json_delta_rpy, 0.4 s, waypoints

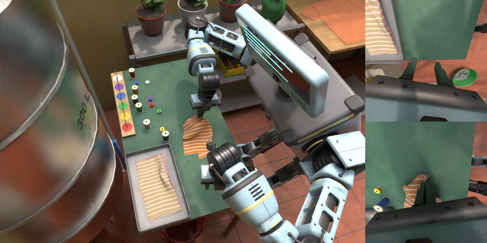R 384 -178 44, 11 0 -99, -99 -2 -11, 2. L 453 188 138, 0 0 -100, -97 24 0, 45. Base. Camera 647 458 983, -15 -54 -82, -96 27 0

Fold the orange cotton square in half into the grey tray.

{"right": {"position": {"x": 0.0, "y": 0.0, "z": -0.1}, "rotation": {"roll": -0.4, "pitch": -0.3, "yaw": 0.0}, "grip": 0.04}, "left": {"position": {"x": 17.4, "y": -47.8, "z": -7.2}, "rotation": {"roll": -0.2, "pitch": -0.1, "yaw": -15.5}}}
